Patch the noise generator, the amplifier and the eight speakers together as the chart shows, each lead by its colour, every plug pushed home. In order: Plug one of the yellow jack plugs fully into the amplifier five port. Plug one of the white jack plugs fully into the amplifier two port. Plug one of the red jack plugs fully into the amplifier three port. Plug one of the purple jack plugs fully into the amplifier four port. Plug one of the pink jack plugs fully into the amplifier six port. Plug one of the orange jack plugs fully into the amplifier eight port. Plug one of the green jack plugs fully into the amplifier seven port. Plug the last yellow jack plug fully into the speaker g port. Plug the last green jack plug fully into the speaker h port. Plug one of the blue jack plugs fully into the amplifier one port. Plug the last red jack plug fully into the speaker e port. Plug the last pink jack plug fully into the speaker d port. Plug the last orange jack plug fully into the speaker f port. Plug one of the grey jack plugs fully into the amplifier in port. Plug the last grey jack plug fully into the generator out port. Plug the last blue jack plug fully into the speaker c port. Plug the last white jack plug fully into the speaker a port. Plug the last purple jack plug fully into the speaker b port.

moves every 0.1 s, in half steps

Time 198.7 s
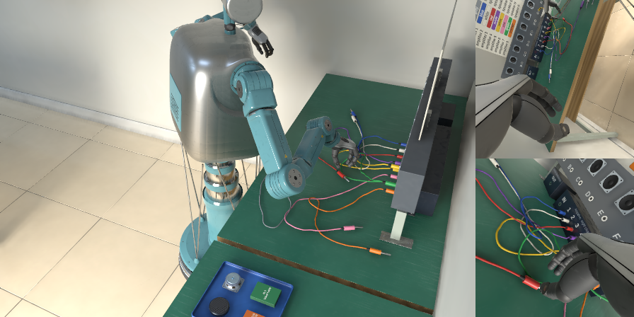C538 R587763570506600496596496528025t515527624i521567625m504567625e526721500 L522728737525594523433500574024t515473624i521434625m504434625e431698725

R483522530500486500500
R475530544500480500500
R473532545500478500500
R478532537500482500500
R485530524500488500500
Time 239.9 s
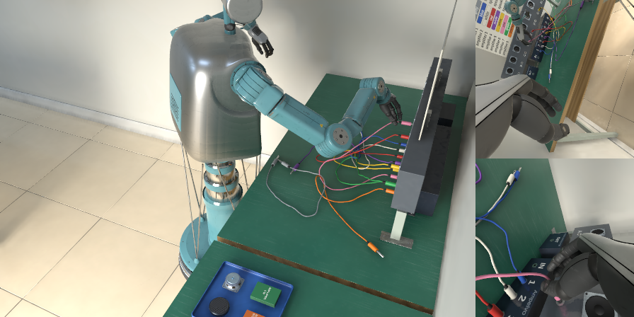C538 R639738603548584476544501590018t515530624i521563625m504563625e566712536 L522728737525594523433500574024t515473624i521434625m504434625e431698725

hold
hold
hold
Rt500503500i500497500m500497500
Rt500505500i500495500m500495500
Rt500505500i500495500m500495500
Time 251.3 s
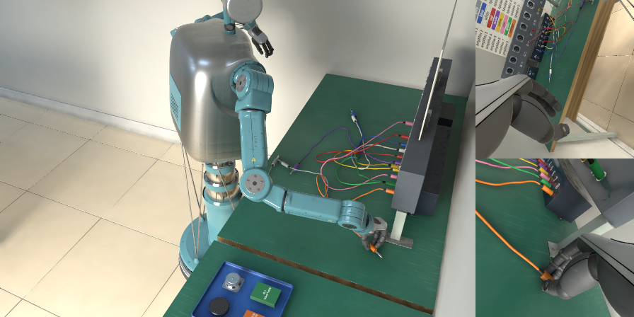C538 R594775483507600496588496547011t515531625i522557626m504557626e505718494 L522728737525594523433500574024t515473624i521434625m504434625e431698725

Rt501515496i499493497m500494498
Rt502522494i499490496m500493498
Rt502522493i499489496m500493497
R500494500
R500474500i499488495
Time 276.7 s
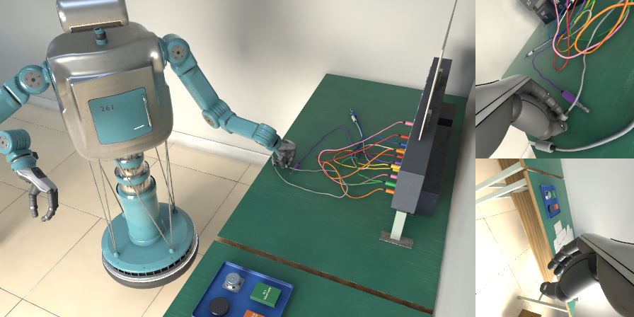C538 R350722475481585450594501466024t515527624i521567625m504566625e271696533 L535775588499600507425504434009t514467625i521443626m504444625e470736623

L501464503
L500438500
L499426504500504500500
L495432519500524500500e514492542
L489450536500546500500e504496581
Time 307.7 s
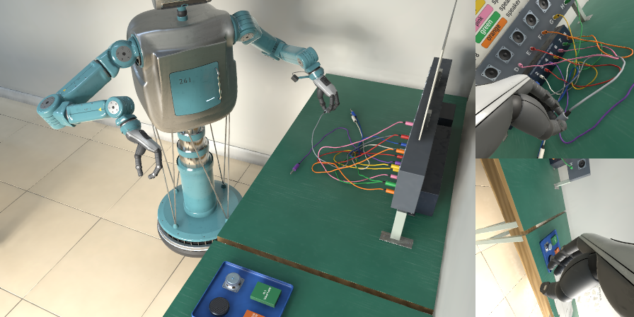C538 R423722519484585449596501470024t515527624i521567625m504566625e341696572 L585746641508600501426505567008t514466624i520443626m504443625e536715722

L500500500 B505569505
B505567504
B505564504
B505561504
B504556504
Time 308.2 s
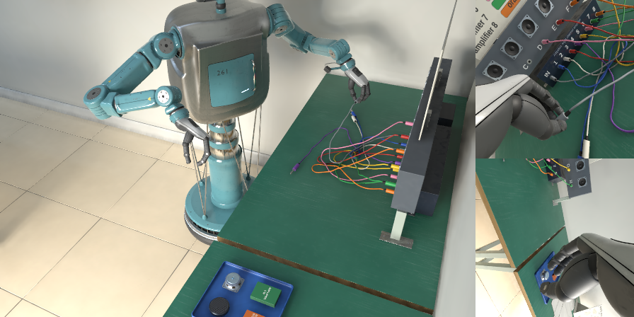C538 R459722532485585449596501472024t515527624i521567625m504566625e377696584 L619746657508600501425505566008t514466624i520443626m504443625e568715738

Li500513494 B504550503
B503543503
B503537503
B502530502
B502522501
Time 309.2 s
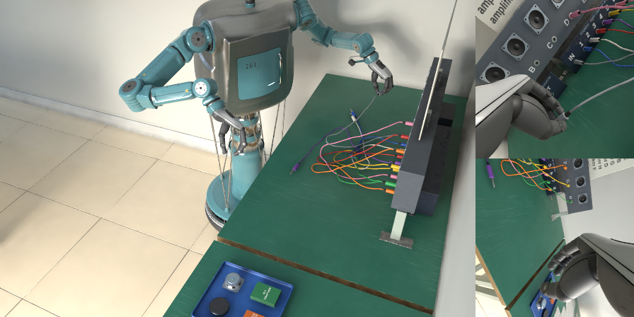C538 R485722542485585449596501473024t515527624i521567625m504566625e402696593 L643746669508600501424505565008t513466624i522444625m504443625e591715749

Lt503482494i499511496
hold
hold
hold
L505504498500510500500
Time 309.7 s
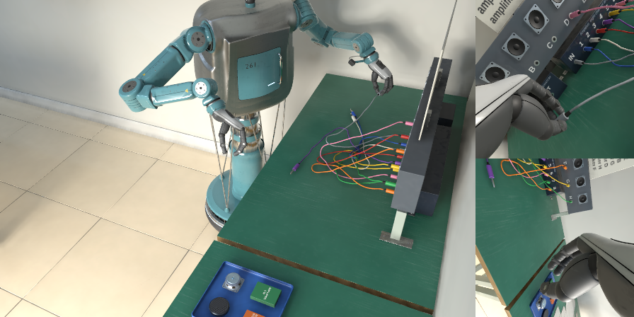C538 R485722542485585449596501473024t515527624i521567625m504566625e402696593 L643746669508600501424505565008t514466624i522444625m504443625e592715749

L508506496500524500500
L513512494500540500500
L518516492500550500500
L523518489500558500500
L524518488500564500500
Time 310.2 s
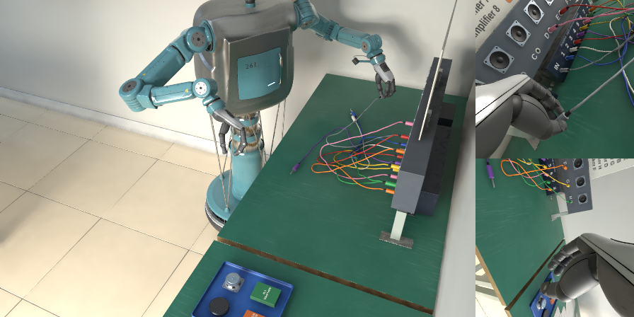C538 R485722542485585449596501473024t515527624i521567625m504566625e402696593 L647749667507600499453505588008t514466624i522444625m504443625e597707752

L523518489500564500500
L523518489500564500500
L524518488501564498500
L526518486499566497500
L526522486498564499500t504482494i498512495m501507497
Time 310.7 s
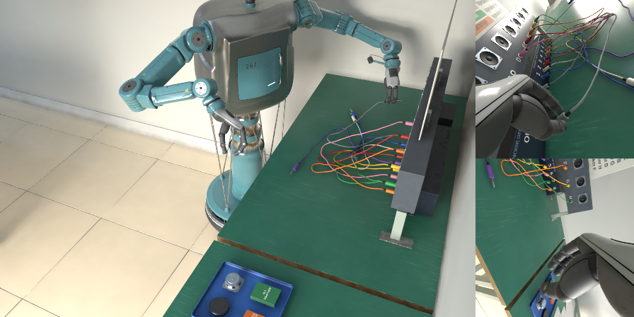C538 R485722542485585449596501473024t515527624i521567625m504566625e402696593 L653754664506600495509504599008t514466624i522444625m504443625e611698745

L532528484500558500500e551500431
L541536481500544500500
L549542478500530500500
L549544478501516498500
L540538479
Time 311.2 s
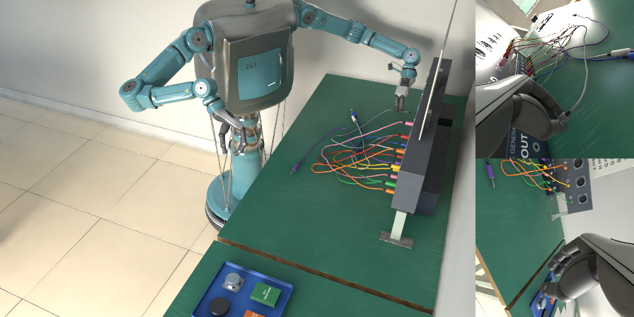C538 R485722542485585449596501473024t515527624i521567625m504566625e402696593 L664764659504600493543505590008t515466624i521443625m504444625e622702725

L525524486
hold
hold
hold
L506498496499504497500
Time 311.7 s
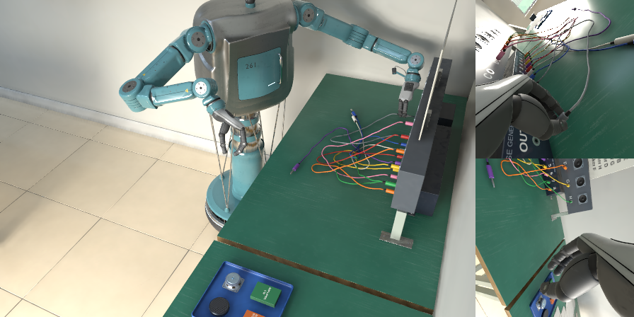C538 R485722542485585449596501473024t515527624i521567625m504566625e402696593 L667767657504600493543504590008t515466624i521443625m504444625e622704719

L510496491499508497500
L510496491
L511498493
L513500494
L514500492
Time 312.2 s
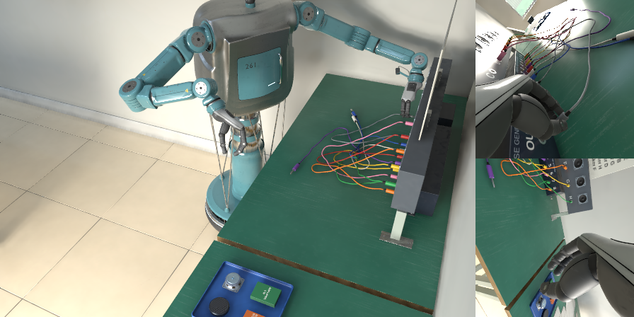C538 R485722542485585449596501473024t515527624i521567625m504566625e402696593 L670766655505600492546504588008t515466624i521443625m504444625e624704714

hold
hold
hold
L510500497498500499500t502480493i499513495
L515500493499500497500t502479492i499514494
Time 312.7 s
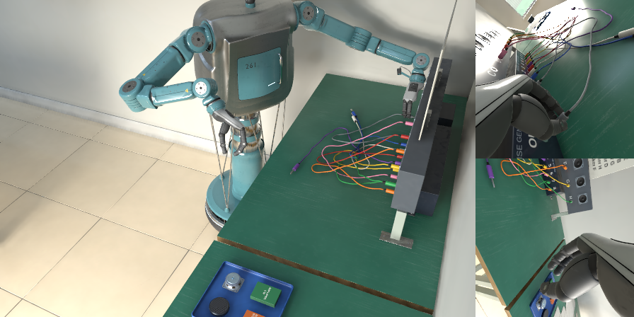C538 R485722542485585449596501473024t515527624i521567625m504566625e402696593 L671767655505600492547504588008t515466624i521443625m504444625e624705712

L514500490505500493500t502478492
L509500493513500488500i500515494m500507497
L507498492521500482500
L503500491530500481500
L500500489532500482500
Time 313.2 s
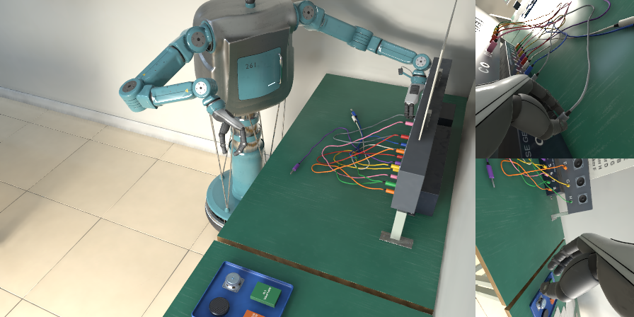C538 R485722542485585449596501473024t515527624i521567625m504566625e402696593 L674767653516599507546487588007t515466624i522444625m504444625e625703711

L499500491529500485500
L500500496518500492500
hold
L501500498501500498500
hold
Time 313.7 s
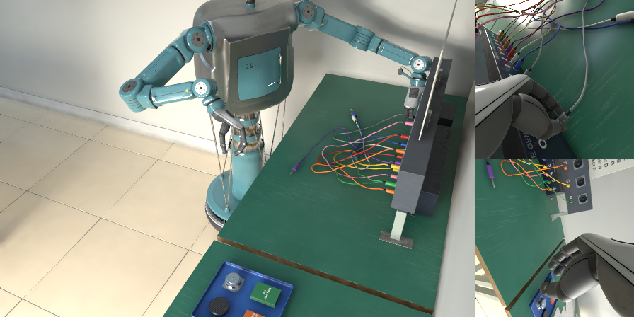C538 R485722542485585449596501473024t515527624i521567625m504566625e402696593 L674767653522595520545472585007t515466624i522444625m504444625e626702709

hold
L500500500t500489496i499507497m500503498
Lt499500500i500501500m500500501
L499500502t500501500i500499500m500499500
L499502502498500499500t500501500i500498500m500498500
L494502504493502497500t500501500i500498500m500498500
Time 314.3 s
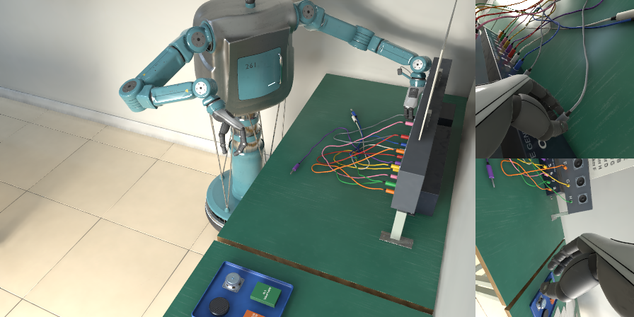C538 R485722542485585449596501473024t515527624i521567625m504566625e402696593 L673767653523595519545472585012t515468625i522441625m504442625e626702709

L488502508484502492500t500502500i500497500m500497500
L484502513477504487500t500503500i500497500m500497500
L480504514472504483500t500502500
L478504513470504483500i500498500m500497500e482476578
L478504513470502483500t500499500e477478573
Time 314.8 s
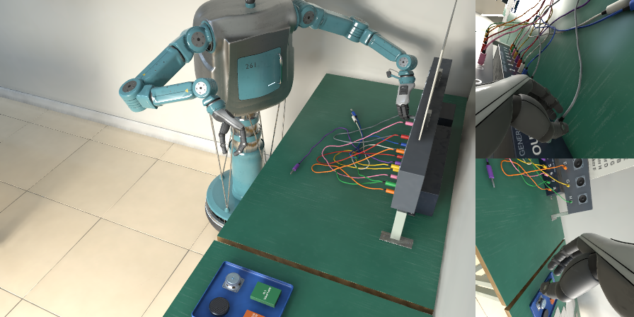C538 R485722542485585449596501473024t515527624i521567625m504566625e402696593 L669767655536593497545486588018t515471624i522438625m504438625e622699727

L479504516470502483500m500498500
L479504516470500483500
L482504515474500484500
L487506512481500487500i499499500
L493504508490500492500
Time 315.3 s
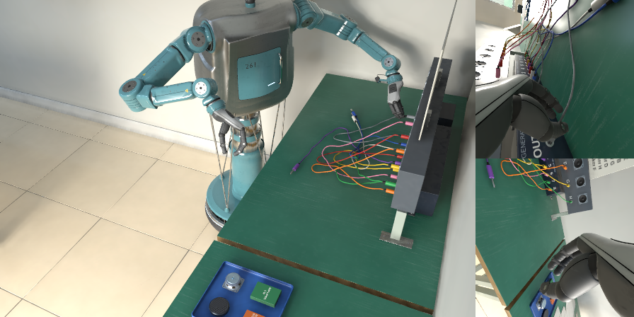C538 R485722542485585449596501473024t515527624i521567625m504566625e402696593 L665768657548584477544499590018t515470625i521437625m504437625e613702740

hold
hold
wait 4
L498502499
hold
hold
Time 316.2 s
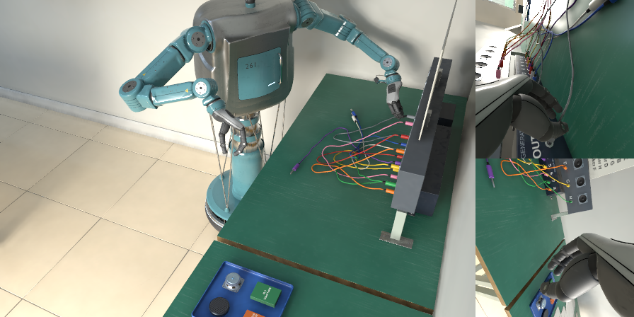C538 R485722542485585449596501473024t515527624i521567625m504566625e402696593 L665768657549584476544500590018t515470625i521437625m504437625e612703741

hold
Lt500494500i500505500m500505500
hold
Lt500494500i500506500m500505500
Lt500495500i500506500m500505500
Lt500495500i500506500m500505500
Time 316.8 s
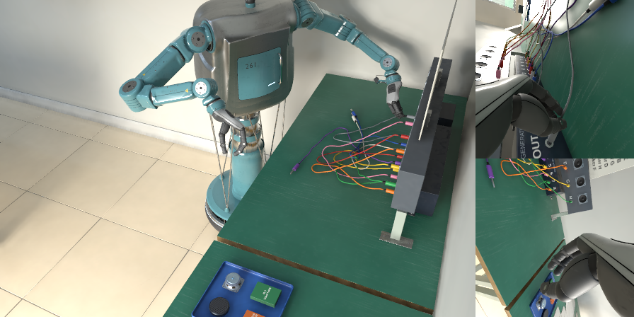C538 R485722542485585449596501473024t515527624i521567625m504566625e402696593 L665768657549584476544500590004t515463625i521444626m504444625e612703741

Lt500495500i500506500m500505500
Lt500494500i500507499m500505500
Lt500492499i500507498m500505500
Lt500494499i500507498m500505500
Lt501488496i499509497m501503498
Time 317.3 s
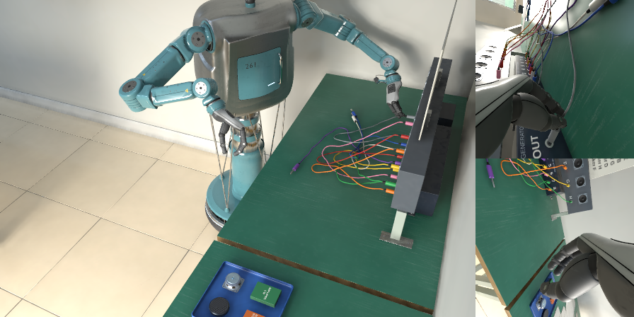C538 R485722542485585449596501473024t515527624i521567625m504566625e402696593 L665768657549584476544500590000t515461626i522446627m504450626e612703741

Lt503471487i498521491m501509495
Lt506455474i496531483m502514491
L508500496t507453471i496534481m501515491
L518500492t506458476i497530484m502511493
L525500490t505459478i496529485m501507496
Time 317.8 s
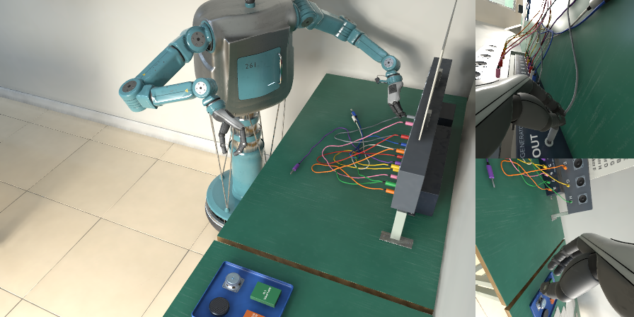C538 R485722542485585449596501473024t515527624i521567625m504566625e402696593 L666769657548584477544500590000t516457625i522448626m504459620e612703740

L531498486t505461478i496529485
L537496482499498497500t505460477i495530484
L541496481t505459476i495531483
L533496485t505458475
L523494489t505457474i495532482
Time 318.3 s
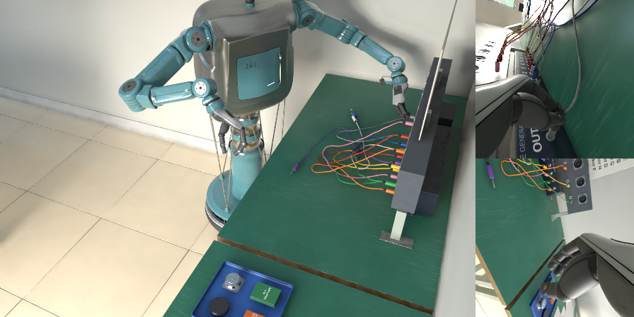C538 R484722542485585449596501473024t515527624i521567625m504566625e402696593 L670769655547585477544500590000t516457625i523447626m505464617e615705735

Li495533482m500500501
Lt505456472i494533481
Li494534480
Lt505455472i494534481
L510496495499500497500t503468482i496524488m500492503
L500500500500500500500t500494495i498503496m499485505
L500500500t499513499i499489499m499473508
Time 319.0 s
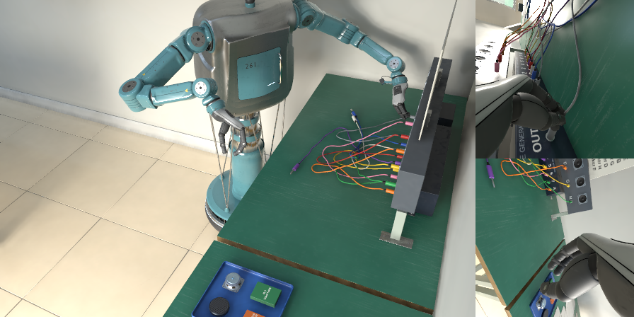C538 R485722542485585449596501473024t515527624i521567625m504566625e402696593 L670769655547585477544500590000t516457624i522447626m505463616e615704735

Lt499517499i499485499m499473508
L504498495t499520501i498487499m499472510
Lt499510501m499472510
Lt500502501i500499500m499475507
L497496501i500502501m500496501
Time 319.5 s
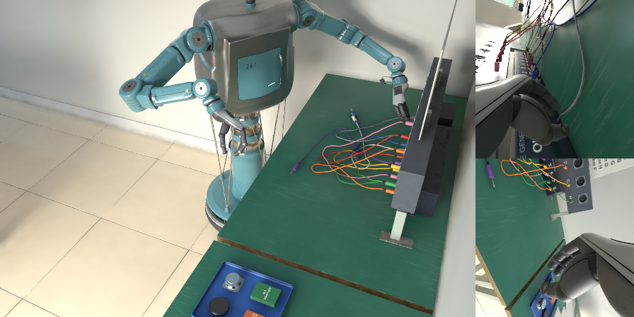C538 R485722542485585449596501473024t515527624i521567625m504566625e402696593 L671769654548585477544500590030t515474624i521431625m504428626e615705735

L492480505m500504499e503478514
L485464507m500508499
L472452513m500505499
L456446522499498502500
L436448529500486504500
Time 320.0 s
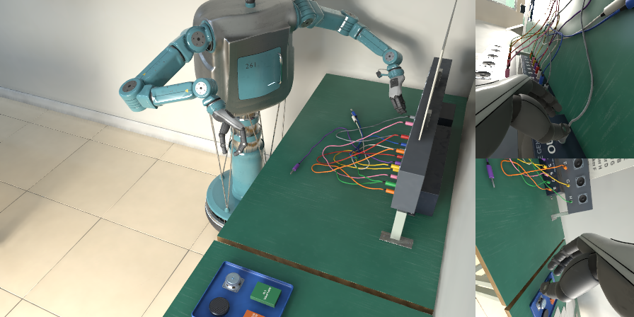C538 R485722542485585449596501473024t515527624i521567625m504566625e402695593 L664759658547585477543500590025t515473625i521434626m504433625e614696743

L426456532502472507500e454472566
L435476525503458510500e452500548
L453496517501446513500e452534527
L464506512501438515500e447564510
L466508511499436515500e441580497
